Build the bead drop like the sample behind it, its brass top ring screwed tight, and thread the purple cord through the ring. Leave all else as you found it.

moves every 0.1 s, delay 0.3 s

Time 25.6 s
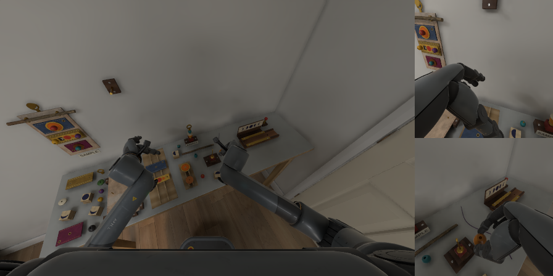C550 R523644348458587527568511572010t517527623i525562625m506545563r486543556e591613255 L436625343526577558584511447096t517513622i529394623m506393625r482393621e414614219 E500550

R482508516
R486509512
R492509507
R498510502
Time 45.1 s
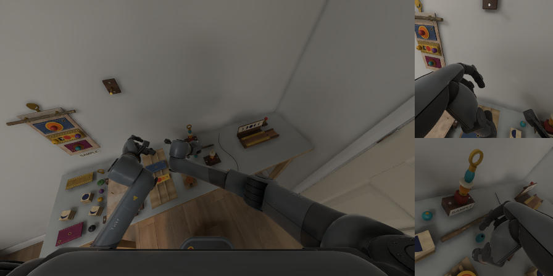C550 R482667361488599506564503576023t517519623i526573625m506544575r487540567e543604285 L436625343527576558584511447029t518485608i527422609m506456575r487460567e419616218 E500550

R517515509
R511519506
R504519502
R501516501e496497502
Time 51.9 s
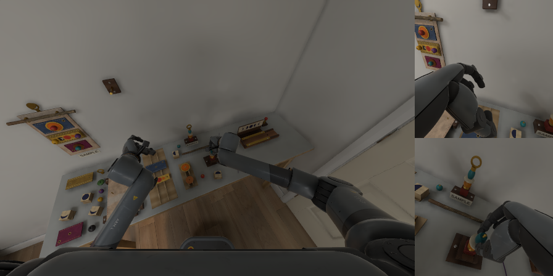C550 R512660359487599494482503598006t516530623i525560624m506545564r486543556e592599280 L436625343527577558584511447029t518485608i527422609m506456575r487460567e419616218 E500550

Lt499518514i501479514
Lt500524510i502478508
hold
hold
Lt500503500i500499500
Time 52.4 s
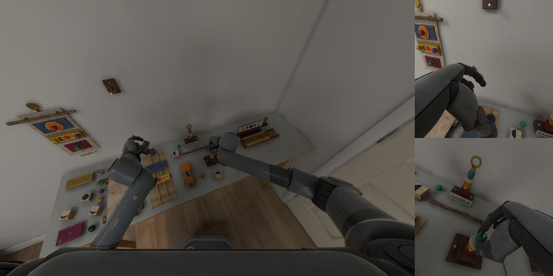C550 R512660359487599494482503598006t516530623i525560624m506545564r486543556e592599280 L436625343527577558584511447044t517493618i528409622m506456575r487460567e420616218 E500550

Lt500502500
Rt504510498
Lt500501500
Rt503507498i499493498 L498501500500499500500t500497501i499507501
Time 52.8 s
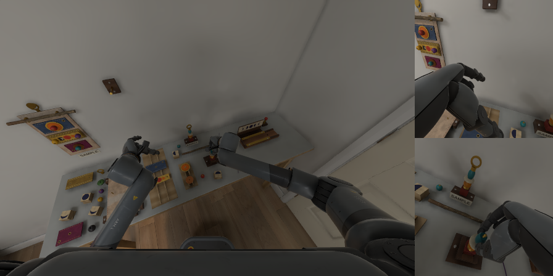C550 R512660359487599494482503598006t516530623i525560624m506545564r486543556e592599280 L436625343527577558584511447070t517512622i529395624m506456575r487460567e420616218 E500550

R500500500500501500500t500503499i500498499 L490505499499495499500t500492501i499513501
R500500500500502500500t499500500i500501500 L479511497499491498500t500489502i499515501e503500496
R500500500500502500500t499499500i500501500 L468516496499487497500t500490501i499513500e504500494
R500500500500502500500t500498500i500501500 L460520496498485497500t500488500i499512500e507502495
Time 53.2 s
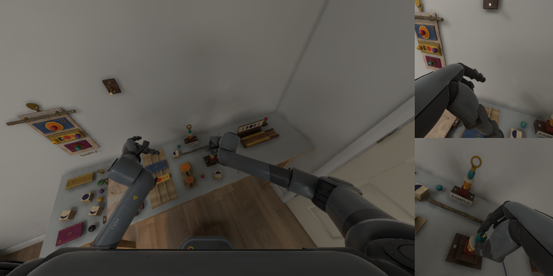C550 R512660359487599494482503598007t517530623i525561625m506545564r486543556e592599280 L435625343526577559585511448067t517511622i529399625m506456575r487460567e420616218 E500550

R500500500500503500500t500498500i500502500 L458522495498483496500t500490500i499512500e509503498
R500498500t500494500i501507500m500500502r500499502 L458522495498483496500t499490500i499505500e509503500
R502486500t500493500i501509500m500499505r500498506 L458522495499483497500t500490500i500504500e509504503
R505474500500500501500m500500506r500497506 L458522496499482497500t500497500i500503500r500500499e507504506
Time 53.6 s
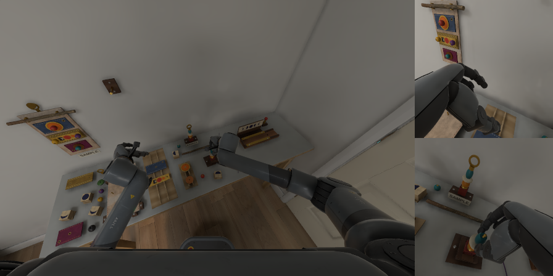C550 R512660359487599495485503599009t516528623i525562625m506545564r486543556e591600280 L420633341518577561594506465043t517497624i527417625m506456575r487460567e422617216 E500550

R514468499500501504500m500500506r500498507 L458521495499482496500t500502500i500502500r500499500e506504509
R525469498500503507500m500500506r500499505 L458521495500483496500t500499500r500500501e505504510
R536477497501506511500r500500504 L458522495500483496500r500500501e504504512
R543485496501508514500m500500503 L459521496500483496500t500496500e503504515
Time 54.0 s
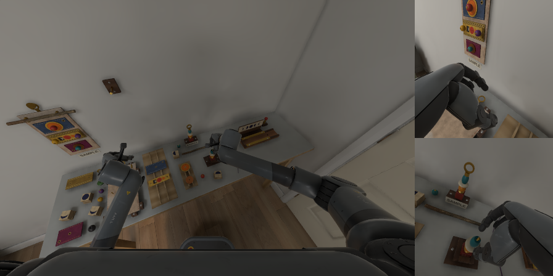C550 R513652359486599495487503599020t516521623i526571625m506544569r487541562e593598280 L402642339506577563600500490032t517488624i526423625m506456575r487460566e425618217 E500550

R546490495501509515500 L459521496500483496500t500500499i500501500e502504517
R546490496502509515500 L458522496500482496500t500496499i500505499m500500499r500500499e500503519
R545491496502509515500 L459522496501483497500t500498500i500499500m500500501e498502520
R546491495503509516500 L461520496501484497500i500498500
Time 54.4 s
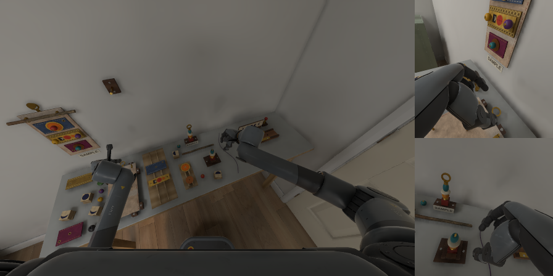C550 R528643358469595499496500600021t516521623i526572625m506544574r487540566e606594271 L383651338495577564599493516031t517487624i526423625m506456575r487460567e427620222 E500550

R545491495504510516500 L470515496500488497500m500500501
R545491495504510515500 L481509498500492498500
R544491495504510514500 L491505499500496500500
R542491495504510513500
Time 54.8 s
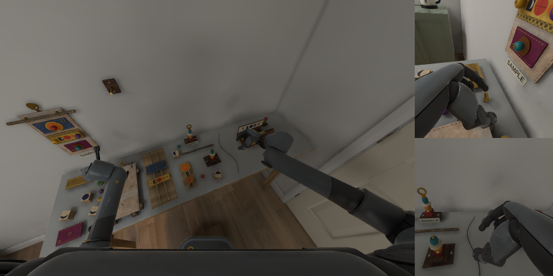C550 R548639356448585508511497599021t516520623i526572625m506544575r487540566e618589254 L365660336484577562591488539028t517485624i526423625m506456575r487460566e426621230 E500550

R533494496504508511500
R522496497503505508500 L500499500
R511498499
hold
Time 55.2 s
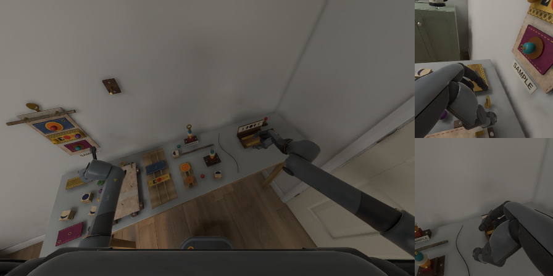C550 R565634354434572522526494596021t516520623i526572625m506544575r487540566e623585239 L361662336481577561589487543029t517485624i526423625m506456575r487460566e426621233 E500550

hold
hold
hold
hold
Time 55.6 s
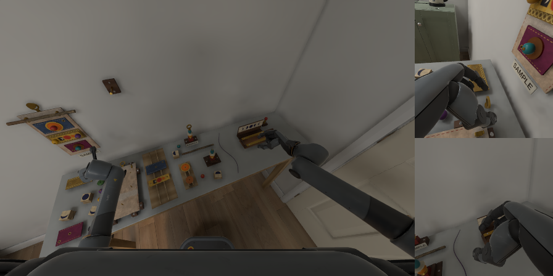C550 R569633354432568526529494595021t516520623i526572625m506544575r487540566e624584235 L361662336481577561589487543029t517485624i526423625m506456575r487460566e426621233 E500550

L491509502500498500500
L483517504500496500500
R499500500500501500500 L485522504
L492523502501498500500
L497521500
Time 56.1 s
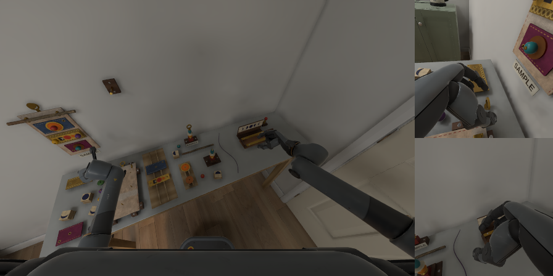C550 R569633354432568526529494595021t516520623i526572625m506544575r487540566e623584236 L359664336480577561588487545029t517485624i526423625m506456575r487460566e425621235 E500550

L500517500500500500500e498499503
L501510500
hold
hold
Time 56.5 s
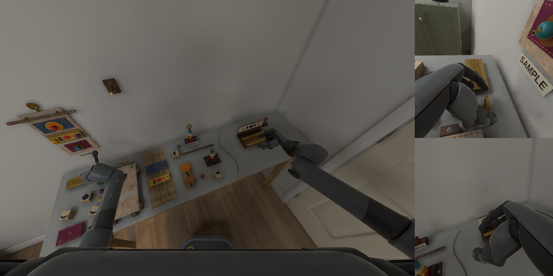C550 R569633354432568526530494595021t516520623i526572625m506544575r487540566e623585235 L355673337478576561587487547029t517485624i526423625m506456575r487460566e425621239 E500550

hold
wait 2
L500500499
hold
R500500500
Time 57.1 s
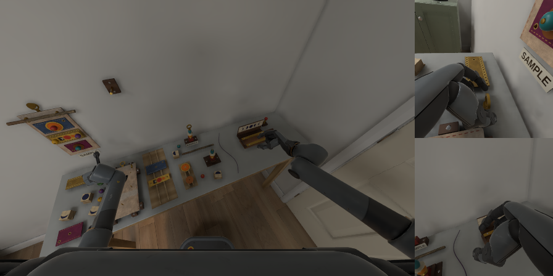C550 R569633354432568526530494595021t516520623i526572625m506544575r487540566e623585235 L355675337479576561587487547029t517485624i526423625m506456575r487460566e424620239 E500550

hold
L501500500
Lt500497500i500502500
L500500501t500494500i500505500
L499500501
Lt500495500i500505500
Lt500496500i500504500
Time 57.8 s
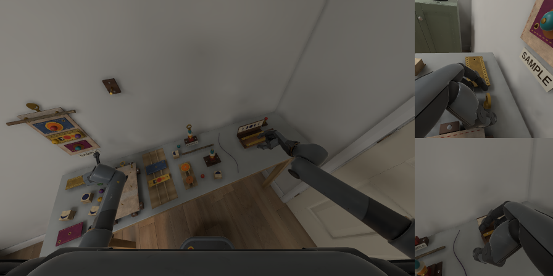C550 R569633354432568526530494595021t516520623i526572625m506544575r487540566e623585235 L356675337479576561587487547028t517484624i526423625m506456575r487460566e425620239 E500550

Lt500496500i500504500
Lt500496500i500504500
Lt500495500i500504500
Lt500499500i500501500
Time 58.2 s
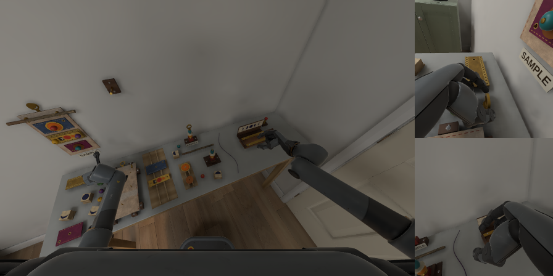C550 R569633354432568526530494595021t516520623i526572625m506544575r487540566e623585235 L355675337479576561587487547019t517478624i526429625m506456575r487460566e424620239 E500550

Lt500496499i500504499m500500499
Lt500492498i499508498m500500497r500500497
Lt501489497i499510497
Lm500500497r500500497
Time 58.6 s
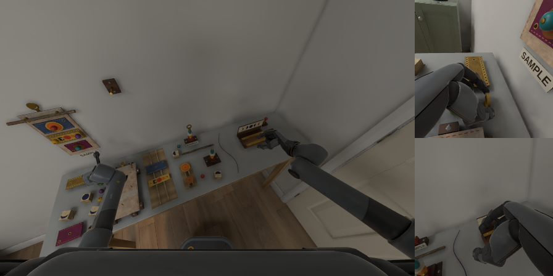C550 R569633354432568526530494595021t516520623i526572625m506544575r487540566e623585235 L355675337479576561587487547015t517475624i525431625m506456575r487460566e424620239 E500550

L500498500t501489498i499510498m500500497r500500497
L500488500t502489498i499510498m500500497r500500497
L501476500m500500497r500500497
L506466500500502500500t503490498m500500497r500500497
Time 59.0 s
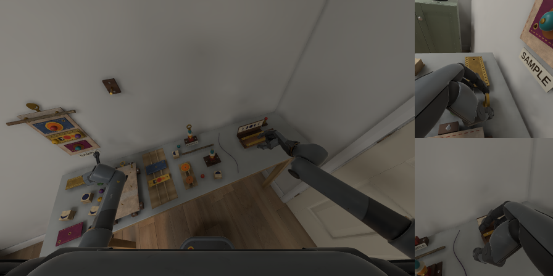C550 R569633354432568526530494595021t516520623i526572625m506544575r487540566e623585235 L355675337479576561587487547013t516474623i525433624m506456572r487460563e424620239 E500550

L515462502500506500500e499500487
L528465503500510500500m500500497r500499498e501500482
L538471505500514500500e504500481
L543476506500516500500m500500497r500499498e505500481
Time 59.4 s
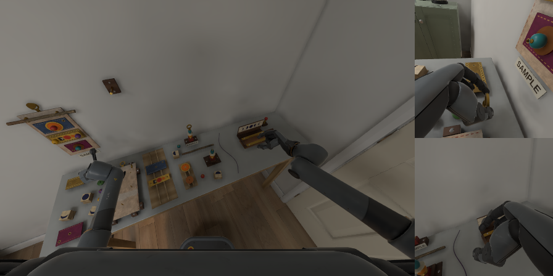C550 R569633354432568526530494595021t516520623i526572625m506544575r487540566e623585235 L357666337479577561588487546013t516474624i525433625m506456568r487460560e425620237 E500550

L546478507501517500500e504500482
L548481507501518500500e503499483
L548484507500518500500m500499499r500499499e502499486
L548487507500518500500e500498488
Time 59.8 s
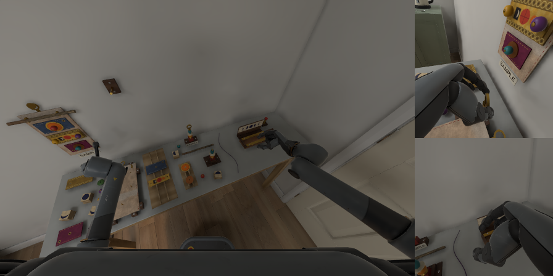C550 R569633354432568526530494595021t516520623i526572625m506544575r487540566e623585235 L372653339491577564595487529013t516474624i525433625m506456565r487459558e426621229 E500550

L548491508500518500500e499498490
L549493508501519500500e499498492
L549496508501519500500e498499494
L549498508500518500500e497499497
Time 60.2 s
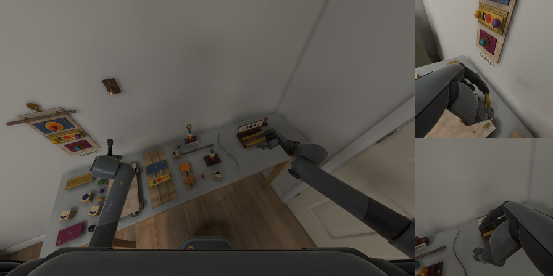C550 R569633354432568526530494595021t516520623i526572625m506544575r487540566e623585235 L393646342508577564599487503013t516474624i525433625m506455564r486458556e427620223 E500550

L550499508500518499500e496499501
L550499509500519499500e496499503
L549499509501519500500e496499506
L549499508501518500500e495500508
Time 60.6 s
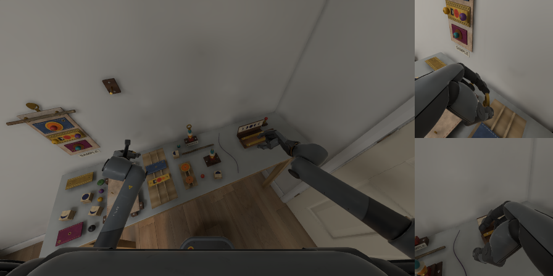C550 R569633354432568526530494595021t516520623i526572625m506544575r487540566e623585235 L415644345525577559596488476013t516474624i525433625m506455563r486457556e426619221 E500550

L550499508500518499500e495501511
L550499508500518499500e496501515
L550499509500519500500t504490498e496500517
L550499509500519500500e496500520
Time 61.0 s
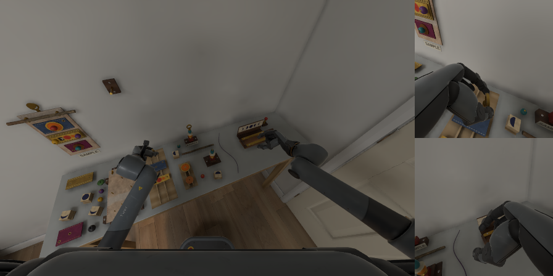C550 R569633354432568526530494595021t516520623i526572625m506544575r487540566e623585235 L438644348540576551586488450013t516474624i525433625m506455563r486457556e424619223 E500550

L551499509500518499500e498501523
L551500508500518499500e499501524
L550499508501518500500e500500527
L549499509501518500500
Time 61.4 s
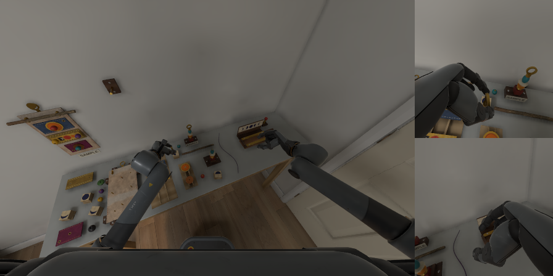C550 R569633354432568526530494595021t516520623i526572625m506544575r487540566e623585235 L460644351553576537569487429013t517474624i525433625m506455563r486457556e423620231 E500550

L547499508500517500500
L536499506500513500500
L524499504500509499500
L512499502500505499500
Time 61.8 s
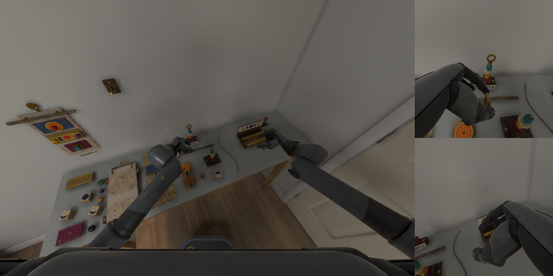C550 R569633354432568526530494595021t516520623i526572625m506544575r487540566e623585235 L482644354561576522548487413014t518474624i525433625m506455563r486457556e424620242 E500550

hold
hold
Lt501490498i499511497
hold
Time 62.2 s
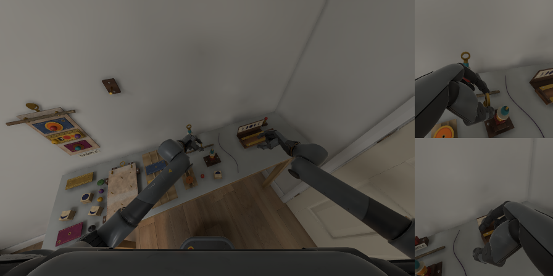C550 R569633354432568526530494595021t516520623i526572625m506544575r487540566e623585235 L493644356564576513535487407014t518474624i525433625m506455563r486457556e425619250 E500550

hold
L509501502499500500500
L519501503497500500500
L524501505496500500500
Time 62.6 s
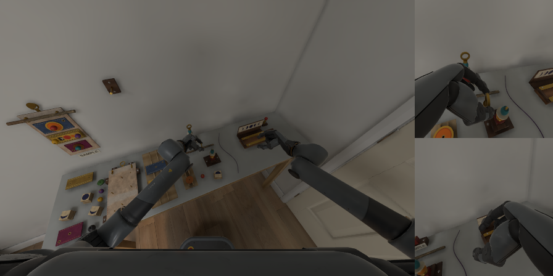C550 R569633354432568526530494595021t516520623i526572625m506544575r487540566e623585235 L493644356564576513534487407014t517474624i525433625m506455563r486457556e425619250 E500550

L525502505496500501500
L522502505497500501500
L517501503498500500500
L510500502
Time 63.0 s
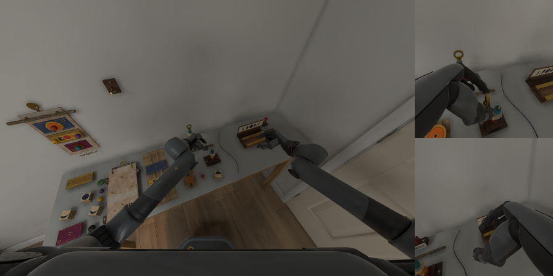C550 R569633354432568526530494595021t516520623i526572625m506544575r487540566e623585235 L500644357564576510534483408014t517474624i525433625m506455563r486457556e430620254 E500550

hold
L500499500
hold
hold
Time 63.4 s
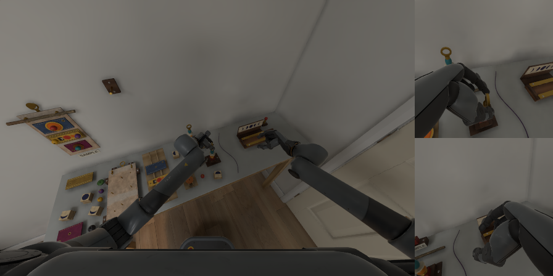C550 R569633354432568526530494595021t516520623i526572625m506544575r487540566e623585235 L507645359563577508535481408014t517474624i525433625m506455563r486457556e435620258 E500550

hold
L499506500
L499511500e498499500
L500512500
L500509501
R500500500
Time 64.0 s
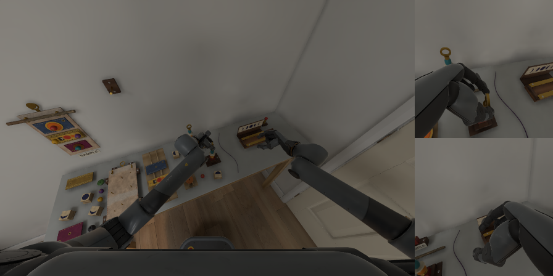C550 R569633354432568526530494595021t516520623i526572625m506544575r487540566e623585235 L507646359563577508535481408014t517474624i525433625m506455563r486457556e435620258 E500550

hold
L500503500
L500503500
L500502500
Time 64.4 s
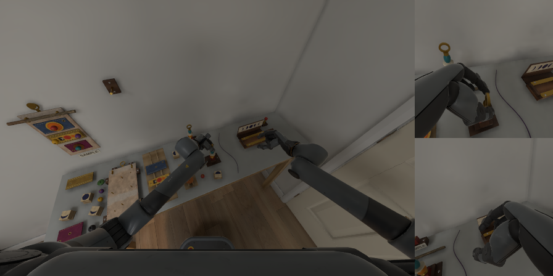C550 R569633354432568526530494595021t516520623i526572625m506544575r487540566e623585235 L507649359563577508535481408014t517475624i525433625m506455563r486457556e435620258 E500550

L500497500
L500492500499500500500
L500490499498500499500
L500490498498500499500
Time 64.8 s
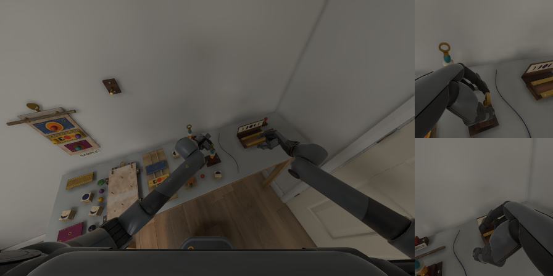C550 R569633354432568526530494595021t516520623i526572625m506544575r487540566e623585235 L507649359563577508535481408014t518475624i525434625m506455563r486457556e435620258 E500550

L499494499
L499498500499500499500
hold
hold
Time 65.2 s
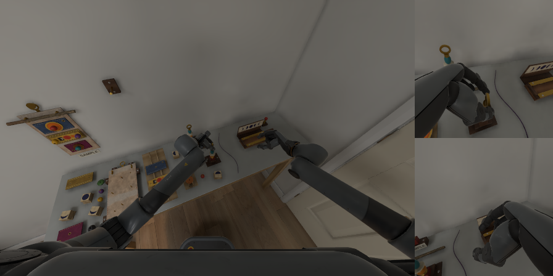C550 R569633354432568526530494595021t516520623i526572625m506544575r487540566e623585235 L507646358564576506535479409013t517474624i525433625m506455563r486457556e435620258 E500550

hold
hold
L501505500
L502510500
